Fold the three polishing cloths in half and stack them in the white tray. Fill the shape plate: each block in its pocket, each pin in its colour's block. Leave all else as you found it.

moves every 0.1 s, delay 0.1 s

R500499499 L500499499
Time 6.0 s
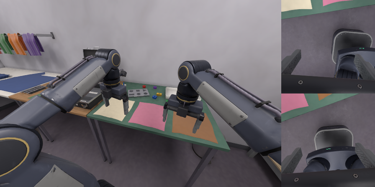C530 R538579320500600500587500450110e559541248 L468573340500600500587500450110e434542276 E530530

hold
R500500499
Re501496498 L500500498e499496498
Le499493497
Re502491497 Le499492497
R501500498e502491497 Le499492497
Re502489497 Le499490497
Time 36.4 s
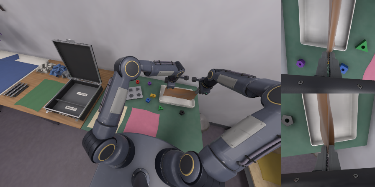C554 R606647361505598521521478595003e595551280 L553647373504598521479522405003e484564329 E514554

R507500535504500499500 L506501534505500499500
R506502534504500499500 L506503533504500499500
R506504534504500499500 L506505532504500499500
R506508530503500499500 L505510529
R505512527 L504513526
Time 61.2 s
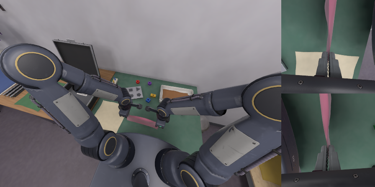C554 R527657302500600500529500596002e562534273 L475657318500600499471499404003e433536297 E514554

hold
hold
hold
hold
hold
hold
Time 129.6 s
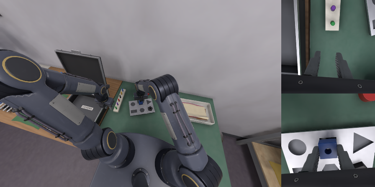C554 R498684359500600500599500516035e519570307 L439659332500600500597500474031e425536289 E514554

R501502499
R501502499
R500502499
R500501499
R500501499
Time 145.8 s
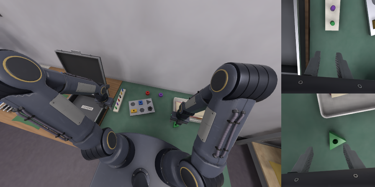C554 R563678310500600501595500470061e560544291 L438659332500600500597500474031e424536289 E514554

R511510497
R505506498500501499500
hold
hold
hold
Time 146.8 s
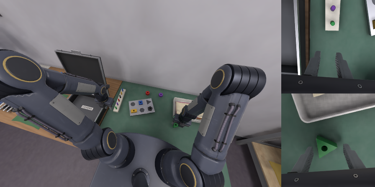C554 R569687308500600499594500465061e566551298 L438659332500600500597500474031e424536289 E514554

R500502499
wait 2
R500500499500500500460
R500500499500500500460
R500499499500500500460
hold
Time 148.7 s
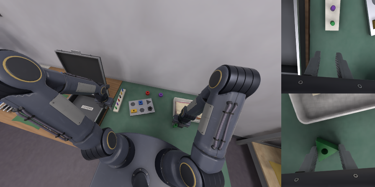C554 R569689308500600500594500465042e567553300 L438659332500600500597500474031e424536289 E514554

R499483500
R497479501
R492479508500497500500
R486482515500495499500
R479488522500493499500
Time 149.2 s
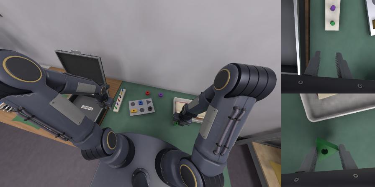C554 R567681310500600500594500467042e564546293 L438659332500600500597500474031e424536289 E514554

R475495525500492500500
R474499526500492501500
R474500526500492501500
R474500526500493500500
R473499527501493500500
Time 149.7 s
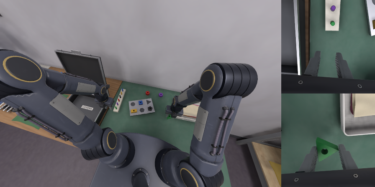C554 R555678323500600500598500480042e553546295 L438659332500600500597500474031e424536289 E514554

R474499526501492500500
R475500526500492500500
R474500527500492500500
R474499527501493501500e483511509
R474499527501492501500e484512509
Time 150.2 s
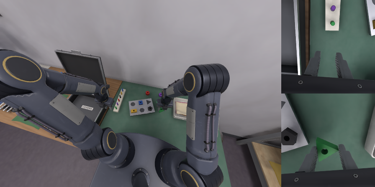C554 R542678337501600500600499493042e544551300 L438659332500600500597500474031e424536289 E514554

R474499526500492500500e486513510
R474499526500492500500
R475499526501493500500
R476500525501493500500
R477502524501493500500
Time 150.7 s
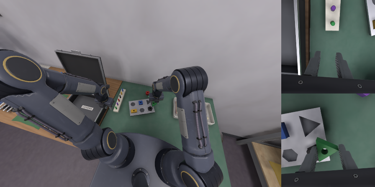C554 R526678353500600500600500509042e536558305 L439659332500600500597500474031e425536289 E514554

R483507518
R489512512
R494513506500500501500
R498511502
R500506499
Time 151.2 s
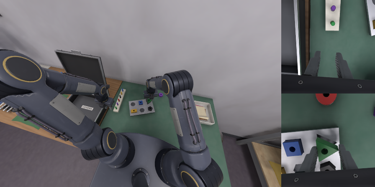C554 R518682362500600500599500515042e532567310 L439659331500600500597500474031e425536289 E514554

hold
hold
hold
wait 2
R501500500500499500500
hold
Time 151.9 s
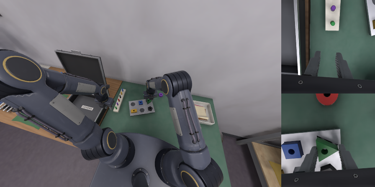C554 R518684362500600500599500515042e531568311 L439659332500600500597500474031e425536289 E514554

R501501499
hold
R500502499
R500502499
R501502499
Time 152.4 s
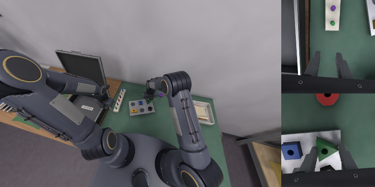C554 R518685362500600500599500516042e531568311 L439659332500600500597500474031e425536289 E514554

R501502499
R501503499
R500503499
R500502499
R501502499
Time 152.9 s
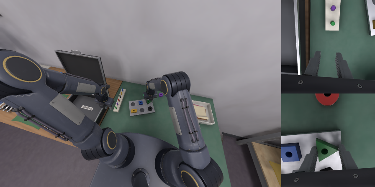C554 R518687363500600500599500516042e531570312 L439659332500600500597500474031e425536289 E514554

R501503498
R501499499
hold
hold
hold
hold
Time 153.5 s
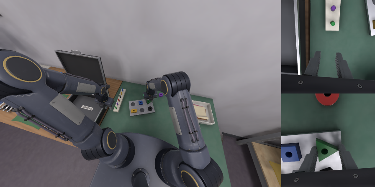C554 R518687363500600500599500516042e531570312 L439659332500600500597500474031e425536289 E514554

hold
R500499499500500500511
hold
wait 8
R501499498
R501494498
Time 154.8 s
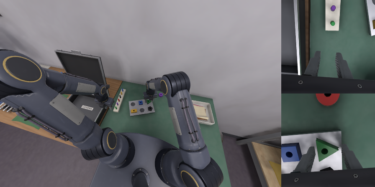C554 R518687362500600500599500516053e531570312 L439659332500600500597500474031e425536289 E514554

R501487500
R506482503500501500500
R513481507500503500500
R521488512500505500500
R527494517500507500500
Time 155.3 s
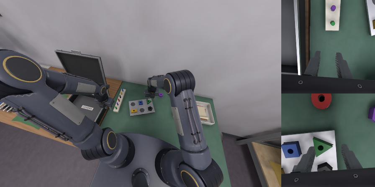C554 R521680365500600500599500513053e533566310 L439659332500600500597500474031e425536289 E514554

R529498519500508500500
R530499519500508500500
R531499520501507500500
R530499519501507500500
R529502518500508500500
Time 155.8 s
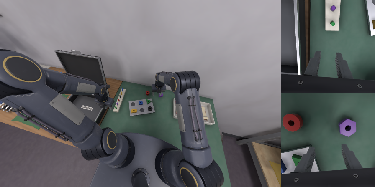C554 R537679376500600500600500499053e542570314 L439659332500600500597500474031e425536289 E514554

R526506517500507500500
R520509513500505500500
R512510507501503500500
R505506502501502500500
R502502500
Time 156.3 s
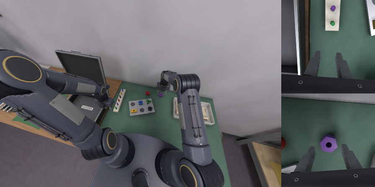C554 R547683383500600500599500489053e547578319 L438659331500600500597500474031e424536289 E514554

hold
hold
hold
R500500498500498500500
R500502498500497500500
R501504499500496500500
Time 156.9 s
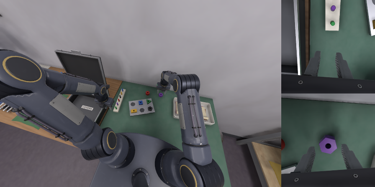C554 R547684383500600500599500490053e548579319 L438659331500600500597500474031e424536289 E514554

R501506499500495500500
R501506499500494500500
R500506499500494500500
R500506499501494500500
R500506498501495500500
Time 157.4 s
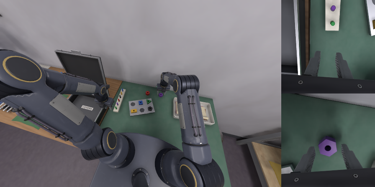C554 R547687383500600500600500499053e548581320 L438659331500600500597500474031e424536289 E514554

R501505498500496500500
R501504499500496500500
hold
hold
hold
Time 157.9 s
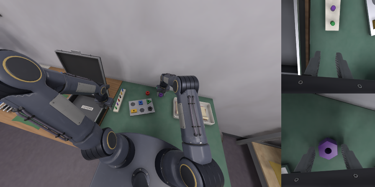C554 R547690382500600500600500507053e549582320 L438659331500600500597500474031e424536289 E514554

R500499499500500500460
R500499499500500500460
R501499499500500500460
R501499499500500500460
R500499499500500500462
hold
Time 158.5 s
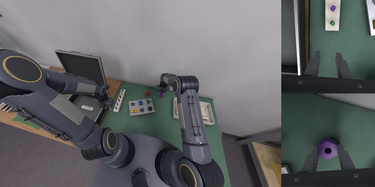C554 R547689383500600500600500507037e549582320 L438659331500600500597500474031e424536289 E514554

hold
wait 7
R501494498
R500488498
R499480497
R497476495500501500500
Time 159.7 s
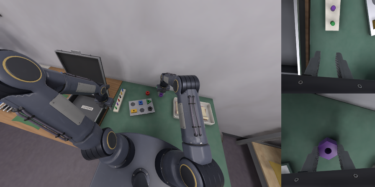C554 R547687382500600500600500507037e549580320 L438659331500600500597500474031e424536289 E514554

R489478489500503501500
R480484482500506501500
R474490476500508500500
R473496474500508500500
R472499473500508500500
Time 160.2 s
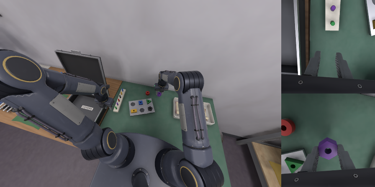C554 R539678375500600500600500499037e544570314 L438659331500600500597500474031e424536289 E514554

R472499474499508500500
R472499474499508501500
R472499473500508501500
R472499473500508500500
R473499474500508500500e475492486
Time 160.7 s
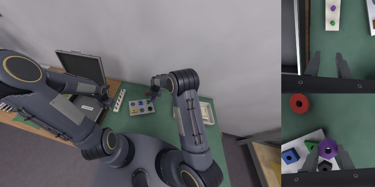C554 R524678362499600500599501484037e534563308 L438659331500600500597500474031e425536289 E514554

R472500473500509500500
R472500473500508500500
R473499474500508500500
R474500475500507501500
R478506479500505501500
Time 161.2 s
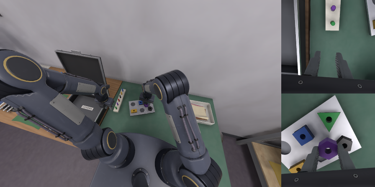C554 R509678348500600500595500468037e521559299 L439659332500600500597500474031e425536289 E514554

R485512485500503500500
R492514491
R496512496
R499506498
hold
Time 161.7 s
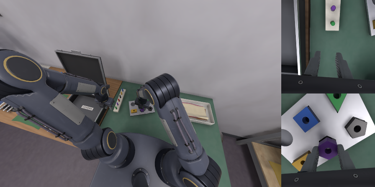C554 R501684341500600500593500463037e515561298 L439659332500600500597500474031e425536289 E514554

hold
hold
R501500499500499500500
hold
R501500499
R501501499
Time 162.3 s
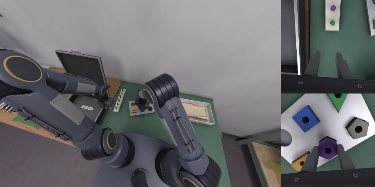C554 R501684341500600500593500464037e515561298 L439659332500600500597500474031e425536289 E514554

R501502499
R501502499
R500502499
R500502499
R501502499
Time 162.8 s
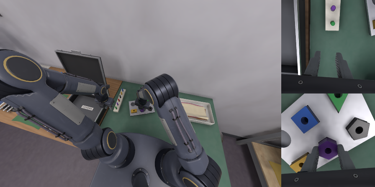C554 R501686341500600500593500464037e514562299 L439659332500600500597500474031e425536289 E514554

R501503499
R501503499
R500502499
R501499499
hold
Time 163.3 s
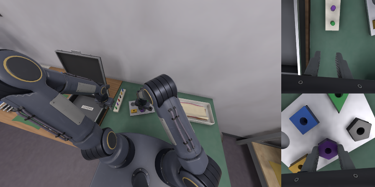C554 R501687342500600500593500464037e514563300 L439659332500600500597500474031e425536289 E514554

hold
hold
hold
hold
R500499499500500500517
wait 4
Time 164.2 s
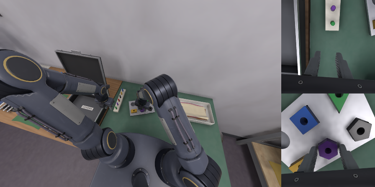C554 R501687342500600500593500464052e514563299 L439659332500600500597500474031e425536289 E514554

hold
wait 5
R501493499
R501486499
R502482504500499500500
R505481512500497500500
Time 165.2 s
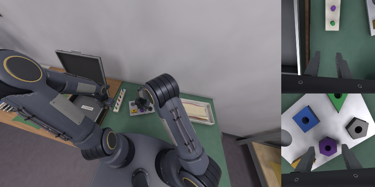C554 R501683342500600500593500464054e515561298 L439659332500600500597500474031e425536289 E514554

R509487524500495500500
R511495533500494500500
R512500537500493500500
R513500539500492500500
R513499539500492500500
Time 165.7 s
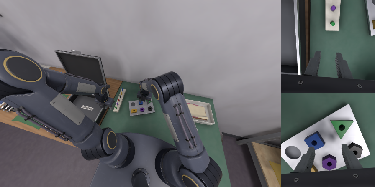C554 R506679358500600500597500475054e521563303 L439659332500600500597500474031e425536289 E514554

R512499538501493500500
R512499538501493500500
R513500538501492500500
R512503536500493500500
R510506531500494500500
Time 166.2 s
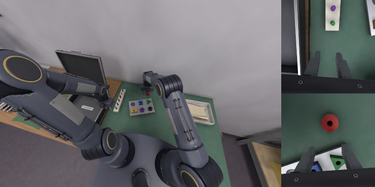C554 R513679379500600500599500489054e527576314 L439659331500600500597500474031e425536289 E514554

R507509523501496500500
R504510513501497500500
R502506505
R501502501
hold
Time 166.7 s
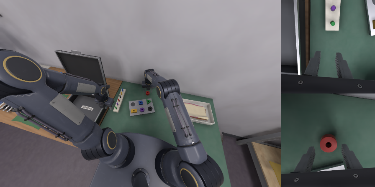C554 R515683388500600500600500495054e530588320 L439659331500600500597500474031e425536289 E514554

hold
R501505499
R502511500
R502514500500501501500
R501512499
R500507499
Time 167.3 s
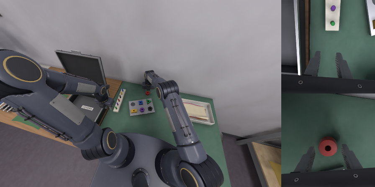C554 R516688388500600500600500494054e531592321 L439659331500600500597500474031e425536289 E514554

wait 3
R501499499500500500460
R501499499500500500460
R501499499501500500460
hold
R501499498500500500500
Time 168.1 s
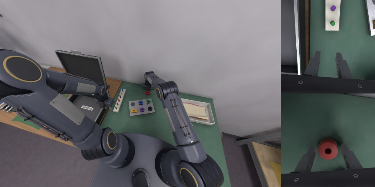C554 R516690388500600500600501494054e531593321 L439659331500600500597500474031e425536289 E514554

R501499499500500500460
R501499499500500500490
R500499499500500500490
R500499499500500500490
hold
hold
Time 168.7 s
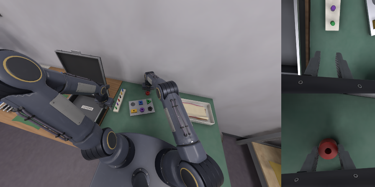C554 R515690388500600500600500494038e530593321 L439659331500600500597500474031e425536289 E514554

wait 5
R500493498
R500487498
R498478497
R495474494
R487478486500498500500
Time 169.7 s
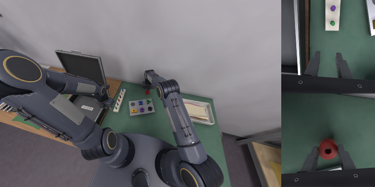C554 R515683387500600500600500494038e530589320 L439659331500600500597500474031e425536289 E514554

R480487479500496500500
R474493475500495500500
R473497474500495500500
R473499473499494500500
R473499473500494500500
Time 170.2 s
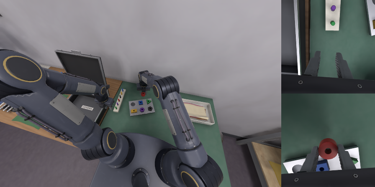C554 R502678376500600500600500502038e524578314 L439659331500600500597500474031e425536289 E514554

R474499474500495500500e481491487
R473499474500495500500
R473499474500495500500
R474500474500495500500
R478505478500496500500
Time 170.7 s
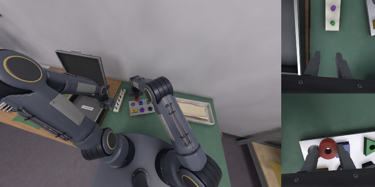C554 R487679363500600500599500512038e515573307 L439659332500600500597500474031e425536289 E514554

R483510483500497500500
R489513488
R495511494
hold
R501501499
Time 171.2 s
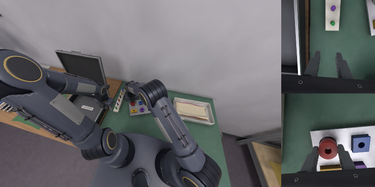C554 R481684356500600500599500515038e510574304 L439659332500600500597500474031e425536289 E514554

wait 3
R500499499
R500500499
hold
R500501499
R501501499
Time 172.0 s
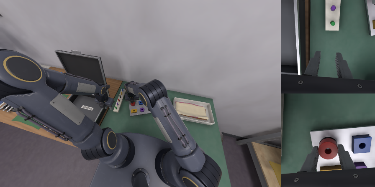C554 R480684356500600500599500515038e509574304 L439659332500600500597500474031e425536289 E514554

R501502499
R501502499
R500502499
R500502499
R501503499
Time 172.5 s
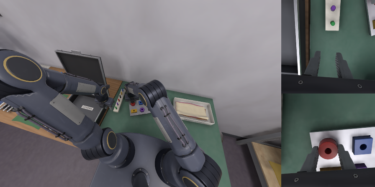C554 R480686356500600500599500515038e509575305 L439659332500600500597500474031e425536289 E514554

R501503499
R501502499
R500502499
R501503499
R501499499
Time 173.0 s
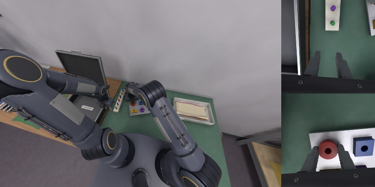C554 R480687357500600500599500515038e509576305 L439659332500600500597500474031e425536289 E514554

hold
hold
hold
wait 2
R500499498500500500515 L501499499500500500494
hold
